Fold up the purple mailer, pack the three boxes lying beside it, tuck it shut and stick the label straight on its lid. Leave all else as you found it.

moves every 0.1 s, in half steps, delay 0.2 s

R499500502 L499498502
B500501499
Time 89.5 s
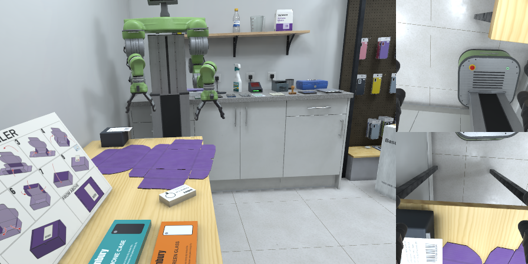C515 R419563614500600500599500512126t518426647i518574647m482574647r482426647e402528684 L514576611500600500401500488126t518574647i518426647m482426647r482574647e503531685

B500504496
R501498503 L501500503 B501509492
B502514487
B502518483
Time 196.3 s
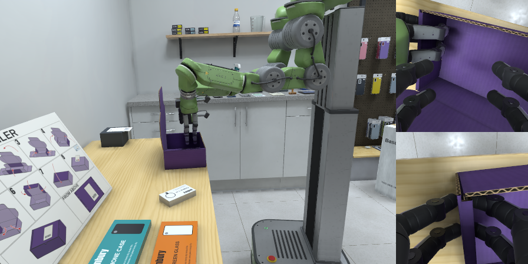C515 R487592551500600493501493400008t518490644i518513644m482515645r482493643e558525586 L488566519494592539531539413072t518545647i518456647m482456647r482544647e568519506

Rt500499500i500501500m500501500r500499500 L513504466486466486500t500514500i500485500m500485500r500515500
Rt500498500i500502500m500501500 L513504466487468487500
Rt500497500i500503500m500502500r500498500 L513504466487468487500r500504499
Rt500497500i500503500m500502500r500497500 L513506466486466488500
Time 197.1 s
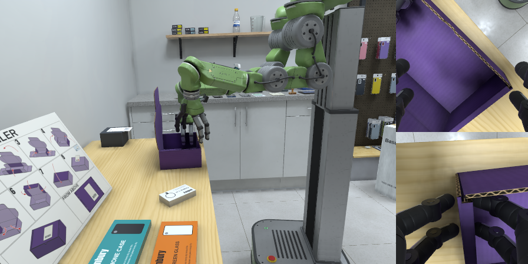C515 R485592551500600493501493400021t518482645i518519645m482521645r482485644e557524585 L493569503497598519576515437112t518564647i518436647m482436647r482564646e570519505

R502446501i500502501r500495501 L512506467486466493500
R502416501 L513504466486466496500
R506402506t500497500i500503500m500502500r500496500 L515504467486466496500
R518420531t500491500i500509500m500508500r500491500 L513504466486464496500
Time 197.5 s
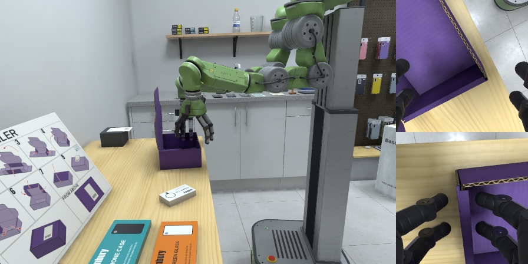C515 R485582551499600493501493400028t518478647i518522646m482523646r482478646e557521586 L495570495498600509591505458112t518564647i518436647m482436647r482565646e571520505

R532452557t500486500i500514500m500513500r500487500 L512504467486466496500
R558478561t500483500i500517500m500517500r500483500 L509502482491480499500
R583494546t500483500i500518500m500518500r500482500e570528532
R598500520
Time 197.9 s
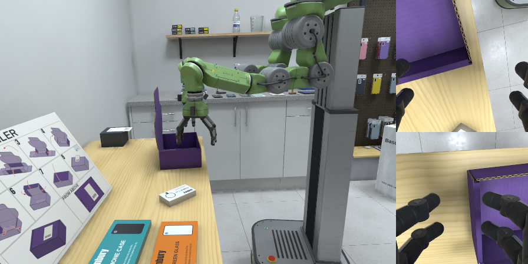C515 R492570560499600493501493400055t518464647i518535647m482534646r482466646e565519591 L497572488500600501598500479112t518564647i518436647m482436647r482565646e572520504

R603500494i500508500m500508500r500492500
R596500468
R583502455
R550502468
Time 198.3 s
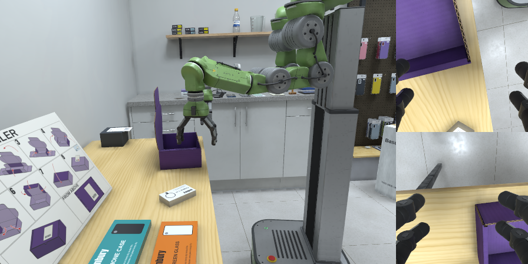C515 R512569559498600493501493400079t518453647i518547647m482547647r482453646e582523595 L498571488500600500598500479112t518564647i518436647m482436647r482565646e572520504

R519502489
hold
hold
hold
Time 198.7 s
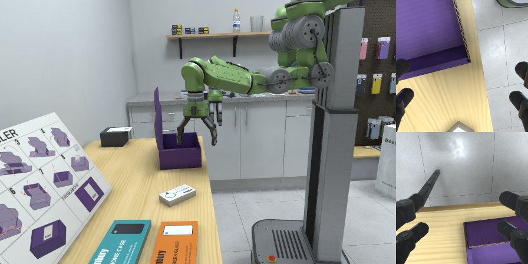C515 R519570555499600493501493400079t518453647i518548647m482548647r482452646e586523595 L497572488500600500598500479112t518564647i518436647m482436647r482565646e572520504

hold
R504498501 L504496501
hold
L503498502
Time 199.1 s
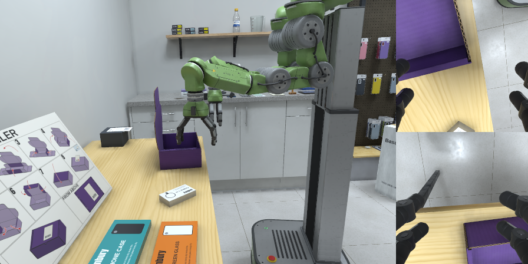C515 R519570555500600493501493400079t518453647i518548647m482548647r482452646e586523595 L498571488500600500598500479112t518564647i518436647m482436647r482565646e572520504

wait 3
B501502501
B505509503
B510519506
B515529509
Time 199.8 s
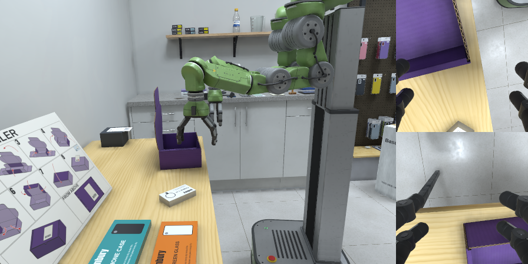C515 R519570554500600493502493400079t518453647i518548647m482548647r482452646e585523593 L498571487500600500598500479112t518564647i518436647m482436647r482565646e572521503

B519537511
R497500491 B523545514
B527551516
B529556518
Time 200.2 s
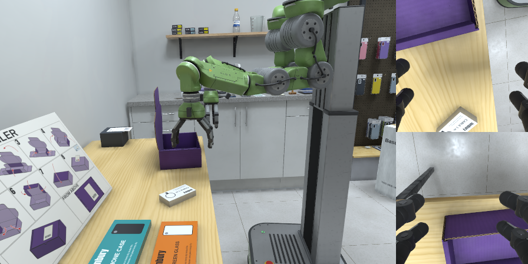C515 R510570539500600493504493400079t518453647i518548647m482548647r482452646e574523578 L491571472500600500598500482112t518564647i518436647m482436647r482565646e564521487

L503498499 B530558519
B530559519
B529558518
B528556517
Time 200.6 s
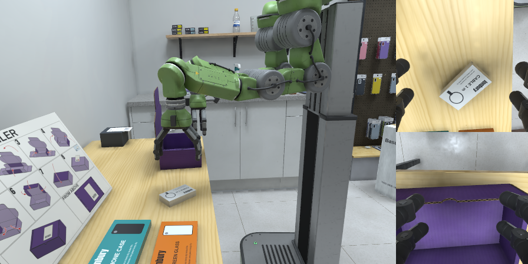C515 R495570510500600493510493401079t518453647i518548647m482548647r482452646e557523552 L480571441500600500599500488112t518564647i518436647m482436647r482565646e552521461

B526552517
B524546515
B520539512
B516530509
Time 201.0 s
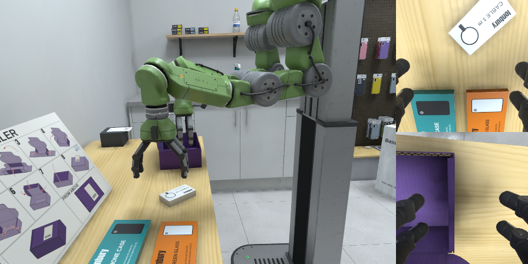C515 R484570480501600493515493401079t518453647i518548647m482548647r482452646e543523527 L472572411500600501600500493112t518564647i518436647m482436647r482565646e543520436

B511521507
B506511504
hold
hold
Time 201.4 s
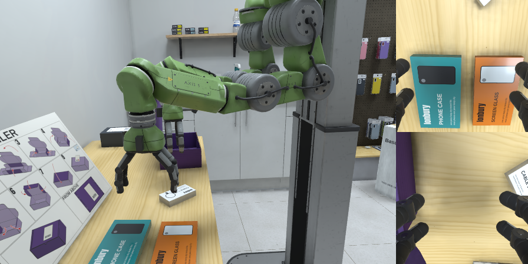C515 R478570466501600493517493402079t518453647i518548647m482548647r482452646e538523517 L468572397500600501600500495112t518564647i518436647m482436647r482565646e540520426

hold
hold
hold
L487514477
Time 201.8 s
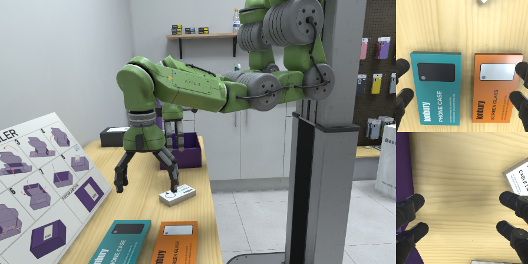C515 R478569467501600493518493402079t518453647i518548647m482548647r482452646e537523516 L469571397500600500600500495112t518564647i518436647m482436647r482565646e539521425

L476524460
L472526452
L470528451
L464542442
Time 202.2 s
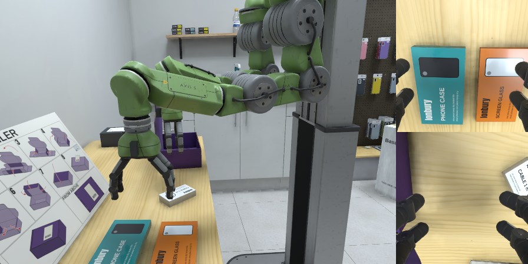C515 R478570466501600493518493402079t518453647i518548647m482548647r482452646e537523516 L465575391500600501600500495112t518564647i518436647m482436647r482565646e534522421

L461556436
L468562447
L481560468
L494550487
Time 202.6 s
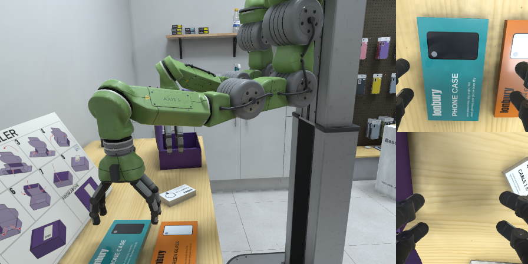C515 R478570466501600493518493402079t518453647i518548647m482548647r482452646e537523516 L457585378501600501600499496112t518564647i518436647m482436647r482565646e524524413

L501538498t500497500i500502500m500501500r500497501
L503526502r500496501
L502516504t500494501i500508502m500507502r500491502
L501506503t500499500i500502500m500503500r500498500
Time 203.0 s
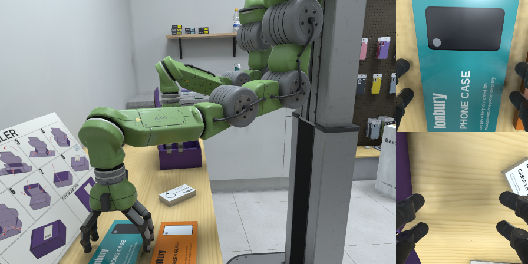C515 R478570466501600493518493402079t518453647i518548647m482548647r482452646e538523516 L455596375500600501600500496110t518563647i518437647m482436647r482563647e523528412

L502502501t500499500i500503500m500503500r500497500
Lt500496501i500508501m500508501r500491501
Lt500494501i500509501m500509501r500490501
Lt500491500i500514501m500514501r500485501
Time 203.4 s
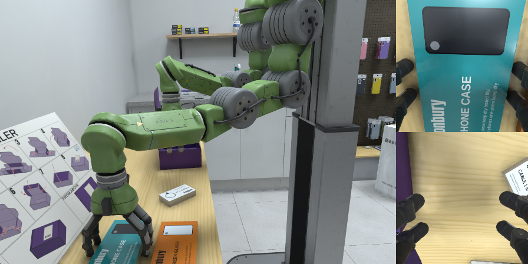C515 R478570466501600493518493402079t518453647i518548647m482548647r482452646e537523516 L455597375500600500600500495103t518560647i518440647m482439647r482561647e523528412

Lt500492500i500512500m500512500r500486501
Lt500493500i500512500m500511500r500487501
Lt500493500e497522498
Re498498499 Le498522499
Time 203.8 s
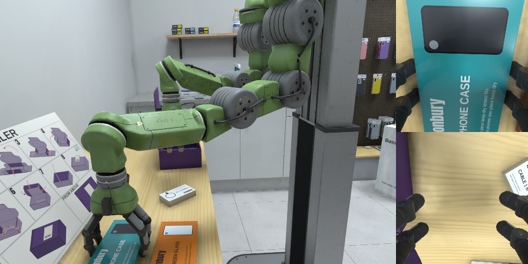C515 R478570466501600493518493402079t518453647i518548647m482548647r482452646e537523516 L455597375499600500600501495091t518554648i518447648m482447648r482554647e523528412

L503502502r500488500
L503492502
L503478502
L502454501
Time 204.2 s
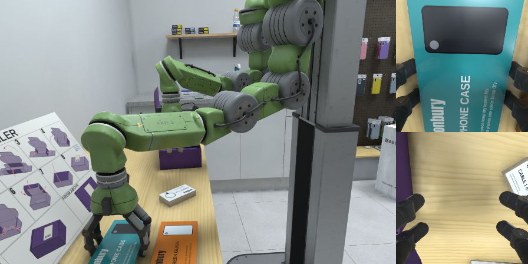C515 R478570466501600493518493402079t518453647i518548647m482548647r482452646e537523516 L455596375500600500600500496089t518553647i518448648m482448648r482553647e523531412

L502440504
L502456504
hold
hold
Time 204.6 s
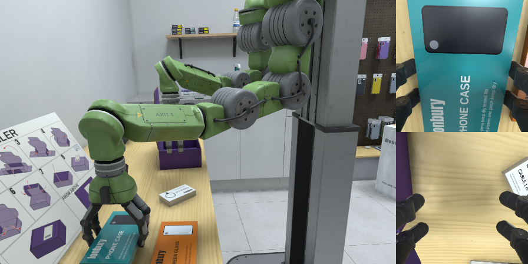C515 R478570466501600493518493402079t518453647i518548647m482548647r482452646e537523516 L455587375499600500600501495089t518553647i518448648m482448648r482553647e523527413

L500498500
L506494502500498500500
L525480509500488500500
L545464516500476500500
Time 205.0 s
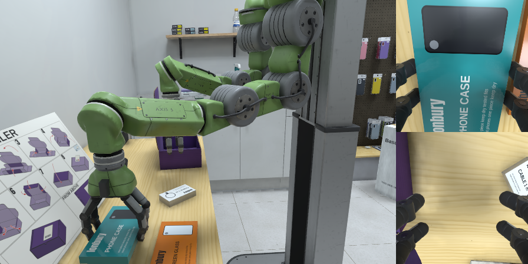C515 R478570466501600493518493402079t518453647i518548647m482548647r482452646e537523516 L455587375500600500600500496089t518553647i518448648m482448648r482553647e523527413

L555456518500468500500
L557456516501468498500
L557458516501468498500
L554458517501468498500
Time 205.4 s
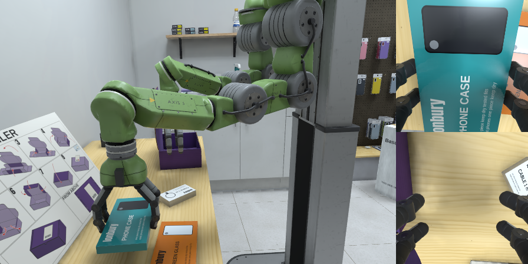C515 R478570466501600493518493402079t518453647i518548647m482548647r482452646e537523516 L464580378499600500599501514089t518553647i518448648m482448648r482553647e532525417

L554458517501466498500
L555458518501466498500
L558456517501468498500
L552460516501470498500
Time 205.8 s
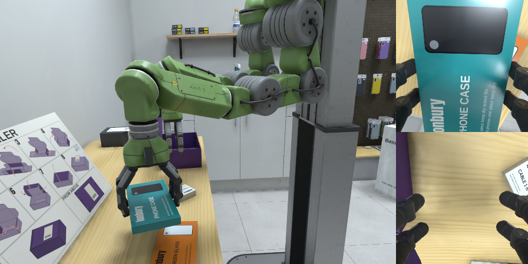C515 R478570466501600493518493402079t518453647i518548647m482548647r482452646e537523516 L475571381499600500593500538089t518553647i518448648m482448648r482553647e542522421

L532476509499482497500
L512492503
L502498501
hold
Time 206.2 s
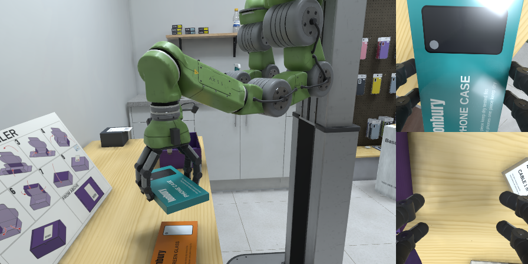C515 R478569466501600493518493402079t518453647i518548647m482548647r482452646e537523516 L484564383500600500585500552089t518553647i518448648m482448648r482553647e546524423

B499499499
B496495492
B489487480
B481477465
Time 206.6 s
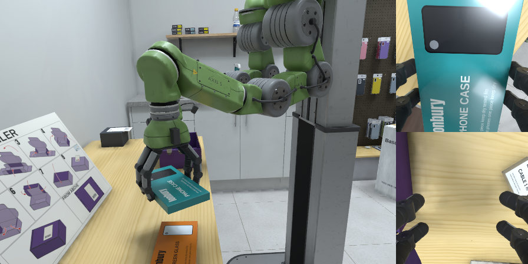C515 R478570466501600493517493402079t518453647i518548647m482548647r482452646e538523517 L484565383501600500585499552089t518553647i518448648m482448648r482553647e546524424

R507496512 L507492512499500502500 B473469452
B466462441
B462458433
B459455428
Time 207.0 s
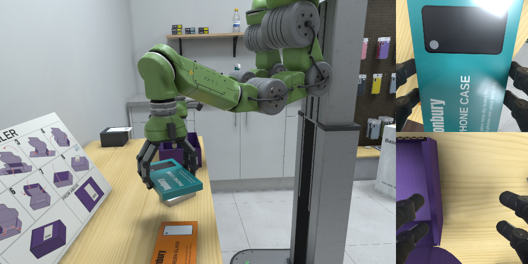C515 R483570484501600493508493401079t518453647i518548647m482548647r482452646e549523530 L481565401501600501590499544089t518553647i518448648m482448648r482553647e548524436

B459455427
B460456430
B462460434
B467464442
